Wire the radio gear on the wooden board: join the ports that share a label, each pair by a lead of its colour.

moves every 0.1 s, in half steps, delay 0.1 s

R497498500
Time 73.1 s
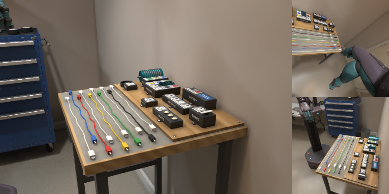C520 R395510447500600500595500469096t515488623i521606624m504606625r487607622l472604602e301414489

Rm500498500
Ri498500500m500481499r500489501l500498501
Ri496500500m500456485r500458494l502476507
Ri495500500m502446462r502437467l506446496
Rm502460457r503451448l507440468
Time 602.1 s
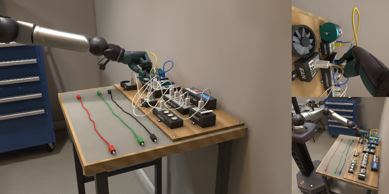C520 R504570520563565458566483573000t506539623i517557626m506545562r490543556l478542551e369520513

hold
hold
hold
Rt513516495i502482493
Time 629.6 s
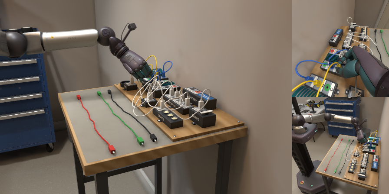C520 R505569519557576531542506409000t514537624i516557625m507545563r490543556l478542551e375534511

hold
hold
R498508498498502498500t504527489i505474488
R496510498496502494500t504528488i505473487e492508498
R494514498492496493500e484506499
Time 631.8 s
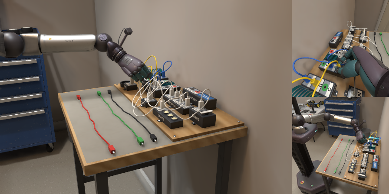C520 R505571518562574527542497409000t517537624i516558625m507545563r490543556l478542551e372534512

R502498496523502511500t500520492i503480492m500500502r500499502l501499501
Rt500505497i501495497m500499507r500498507l501497503
R498500498506500504500t500494500i500505500m500499506r500498506l501498507
Rt500493500i499506500m499499508
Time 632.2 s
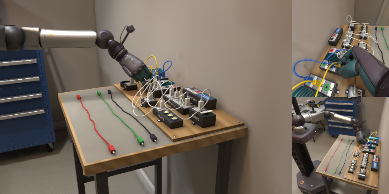C520 R505571518558574534542509409002t515535624i516559625m507544569r490541561l479539555e374528513

Rt500493501i499506501r500500502l500500504
R498496496t500497500i499505500r500500502
R489484491i500502500r500500502l500500501
R477466485t500501500i499500500m500500501r500500502l500500501
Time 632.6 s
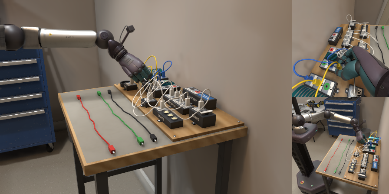C520 R504571519558574534542509410009t515529624i515564625m506543574r490541564l479539559e373527513

R461438478498496504500r500500502e464456504
R450416473496490508500i500501500e454436503
R450412461491482515500t500506499i501495499m500500499
R455420447487474521500t500501500i500499500m500501500
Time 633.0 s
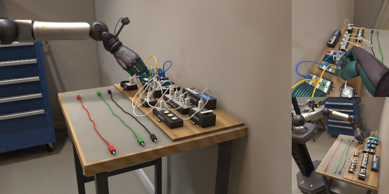C520 R497559515554576536545509411007t515531624i516563625m506543574r490541566l478539560e367518513

R464442432482468525500t500506499i500494499m500500499r500500499l500500499
R471460424480466527500t500498500i500501500m500500501r500500501l501500500
R475476419478464525500r500500501
R479488421478464525500
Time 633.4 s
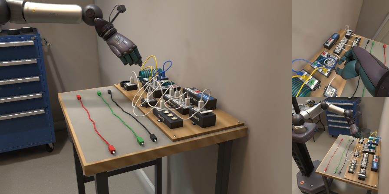C520 R492552505538585536558508419004t515533624i516561625m506543574r490541566l479539559e366503513

R481492423477464523500
R485496425475464524500i499501501e531432480
R487498427473466522500e533444480
R489502427471466522500e535452480
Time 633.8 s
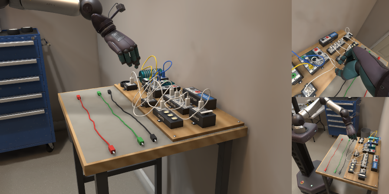C520 R488551493519593530572507431007t515531624i515563625m506543575r490541566l479539560e370488510

R494502430471466520500e537456482
R496504430471466518500e537464484
R498506432471466516500e535470486
R498508434471464516500e535474486
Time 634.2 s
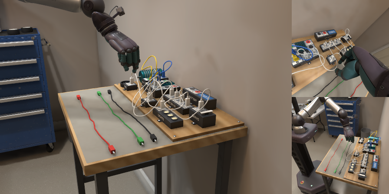C520 R487552480503599515584505447007t515531624i515563626m506543575r490541566l479539560e377479506

R500508434469464514500e533478486
R502510436469466514500
R504512436467466512500
R504514436467466510500
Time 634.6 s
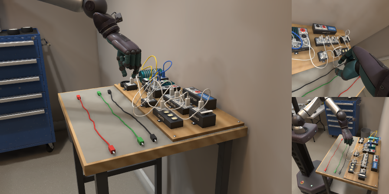C520 R487554470494600499592505461007t515531624i515563626m506543575r490541566l479539560e381477504

R504514436466466508500
R506514436466466506500
R506514436466466504500
R508516433466466502500e523492491
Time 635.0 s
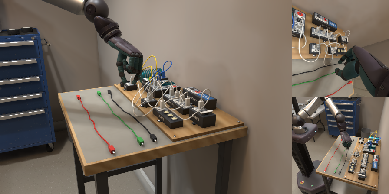C520 R488556460492597479598504479007t515531624i515563626m506543575r490541566l479539560e386474502

R508518431466466500500
R508520433466466500500
R508522431466466498500
R508526429466466496500
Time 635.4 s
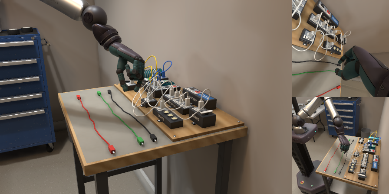C520 R489559448497591460600502498007t515531624i515563626m506543575r490541566l479539560e390472500

R509530423466466494500
R509534421466468494500
R509540417465468492500
R509546419465468490500
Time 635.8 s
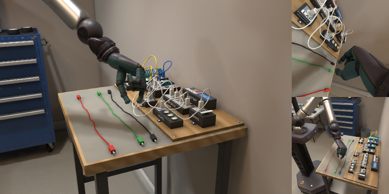C520 R491564435508582443599501516007t515531624i515563626m506543575r490541566l479539560e400463490

R512552427469468488500
R512556437475472489500
R509554453486480493500
R506546468
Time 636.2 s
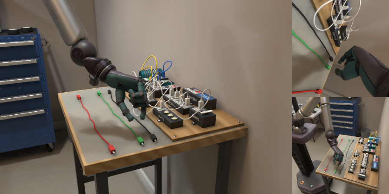C520 R494573422524569432594500533007t515531624i515563626m506543575r490541566l479539560e420460474

R503530482
hold
hold
hold
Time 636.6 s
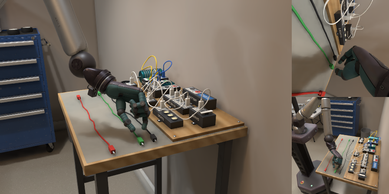C520 R495577420525569432594500535007t515531624i515563626m506543575r490541566l479539560e424462472

hold
R501514490
R505528484498500500500
R505536484
R503534490
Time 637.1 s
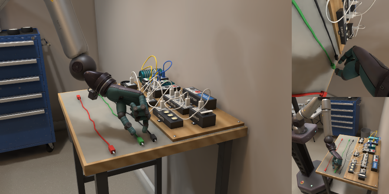C520 R495580419525568431594500535007t515531624i515563626m506543575r490541566l479539560e426464472

R500526494
R500518496
R498512498
hold
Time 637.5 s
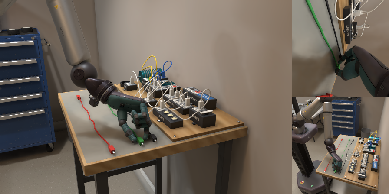C520 R495584418525568431594500535007t515531624i515563626m506543575r490541566l479539560e430468472

hold
Rt500504501i501494500
hold
Rt500505500i501493499
Rt500507499i501491499
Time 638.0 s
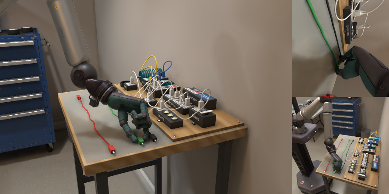C520 R496584418526568431594500535005t515533625i515562627m506543575r490541566l479539560e430469473

Ri501491499
Rt501502499i501494498
Rt501509497i502487495m500500498r500500498l500500499
Rt502518493i504479491m500500497r500500497l500500497
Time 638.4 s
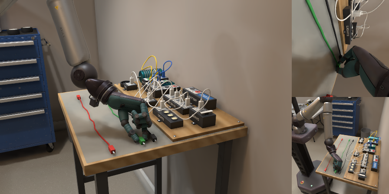C520 R496584418526568431594500535001t514536625i515560627m506543575r490541566l479539560e430469473

Rt503522491i505473488m500500497
Rm500500497r500500497l501500497
Ri505474489m500500497r500500497
Rm500500497l500500498
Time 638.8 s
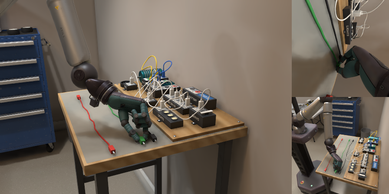C520 R496584418526568431594499535000t515538624i516559626m506544571r490540563l479539557e430469473

Rm500500497r500500497l500500498
hold
Rm500500497r500500497l500501498
R496496498
R494480502m500500497r499501498l500501498
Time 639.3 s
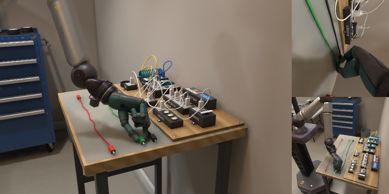C520 R496584418526568431594500535000t515538624i516559626m506544566r491540558l479540553e430469473

R493458514506500504500
R492432537512498505500t502514495i503481493m500500497r500501499l500501499
R490420561523496509500t501509497i502487495m500501498r500501499l500501499
R485416587531494512500
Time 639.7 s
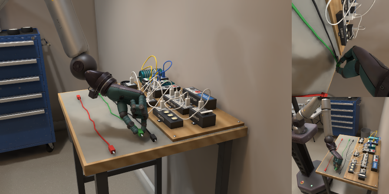C520 R495576423525572435593500536000t515537624i516558626m506544563r490541557l478541551e423459470

R481422607537492514500i502487496r500501499
R479432619541490518500i502488496r500502499
R480442623543490519500
R481450621545490521500t502512496i502487495
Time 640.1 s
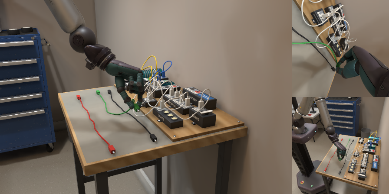C520 R491565442520586454592500540000t515536624i516558626m506545563r490543556l478541551e410445462

R483456619545490521500t502511497i502488496
R485460617545490521500t502513496i503486495
R491462615545490521500t502516495i503484494
R497464612546490523500t502518494i503481493
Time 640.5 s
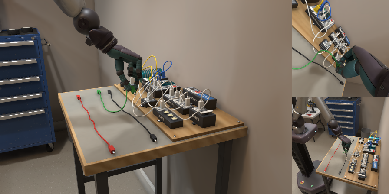C520 R489560460513596474590500545000t515536624i517558626m506545563r490543556l478541551e406439453

R505466612546490523500t502520492i503479491
R515468611546490525500t502522491i503477490
R525472611546490525500t503522491i503476489
R537476610544490525500e575534451
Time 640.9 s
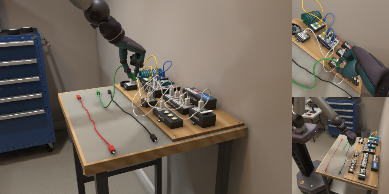C520 R490555480500600499587501550000t513538624i519558626m506545563r490543556l478541551e411438441

R553480607544490525500t506521492e588548465
R568486602544490527500e597564476
R584494597544490527500e607584483
R600502590544490527500e614604493
